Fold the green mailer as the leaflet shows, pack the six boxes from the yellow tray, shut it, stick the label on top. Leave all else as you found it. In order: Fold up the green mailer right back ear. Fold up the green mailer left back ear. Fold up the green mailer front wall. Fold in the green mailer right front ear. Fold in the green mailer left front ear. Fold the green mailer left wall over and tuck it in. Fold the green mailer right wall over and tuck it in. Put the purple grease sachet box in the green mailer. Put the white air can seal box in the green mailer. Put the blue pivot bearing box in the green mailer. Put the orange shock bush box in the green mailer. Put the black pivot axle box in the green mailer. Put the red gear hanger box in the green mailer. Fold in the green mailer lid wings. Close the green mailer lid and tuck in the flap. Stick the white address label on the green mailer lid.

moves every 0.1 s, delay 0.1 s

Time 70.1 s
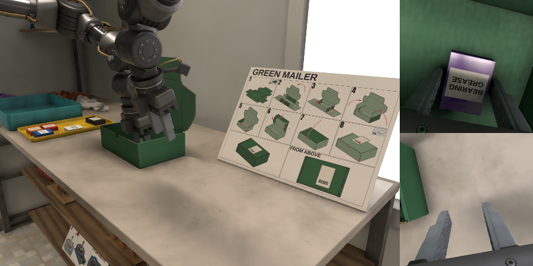C517 R476555428517593532565514425040e505466367 L453586479513599511564500423059e402485501

L500456500
L500443500
L498446501
L492454506500496500500
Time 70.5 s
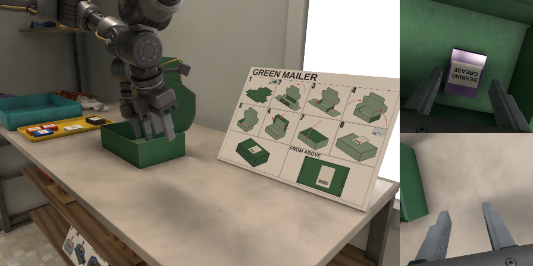C517 R476555428517593532565514425040e505466367 L453569479514598511564500423059e401472504

L485465513500492500503
L476482520500486501500e486484518
L470496525500483501500e483490521
L466504527500481501500e480496524
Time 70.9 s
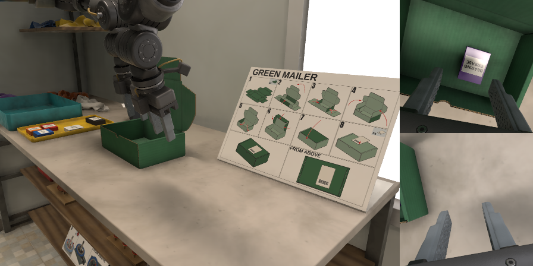C517 R476555428517593532565514425040e505466367 L446558484512598513574500433062e395464512

L466506527500480500500e478500525
L466507528500480500500e478500523
L466507528500481500503e479494520
L465506528500481500500e478495520
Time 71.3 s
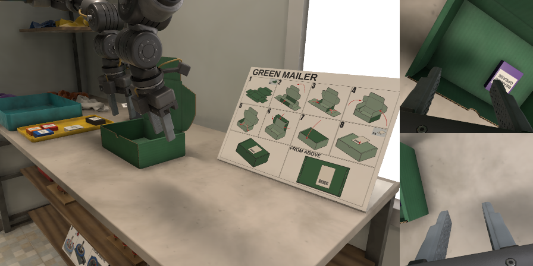C517 R476555428517593532565514425040e505466367 L431560497508598516591500458065e387463521

L465506528500480501500e476500521
L465506528500480501500e474503521
L465506527500481500503e472504521
L465505527500481500500e471503520
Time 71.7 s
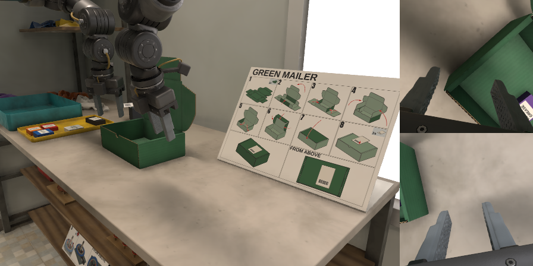C517 R476555428517593532565514425040e505466367 L419563507503598517598500482068e376464530

L465505528500480500500
L465507528500480500500
L466506527500481500503
L466506527500481501500
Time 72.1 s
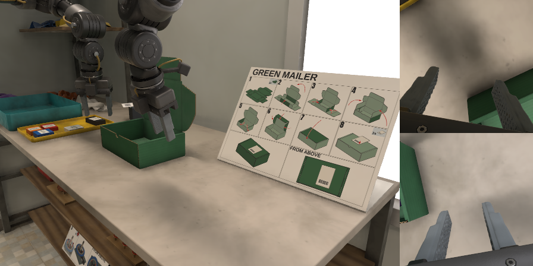C517 R476555428517593532565514425040e505466367 L405565518499598517600500509071e363466538

L466506527500481501500
L465506527500481500500e466502513
L465506527500481500500
L465505527500481500500
